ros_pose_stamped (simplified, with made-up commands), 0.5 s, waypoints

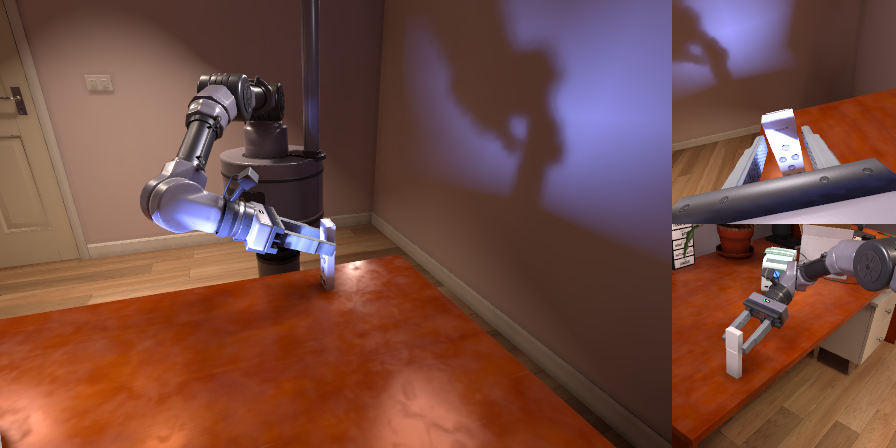R 438 418 847, -65 65 -39, 71 71 0, 52. Camera 963 692 1126, -84 -39 -38, -43 90 1
pose: {position: {x: 0.4385, y: 0.4182, z: 0.8474}, orientation: {x: -0.317, y: -0.770, z: -0.212, w: 0.511}}
gripper: {position: 0.0524}

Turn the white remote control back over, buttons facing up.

pose: {position: {x: 0.4379, y: 0.4175, z: 0.8470}, orientation: {x: -0.314, y: -0.756, z: -0.221, w: 0.530}}
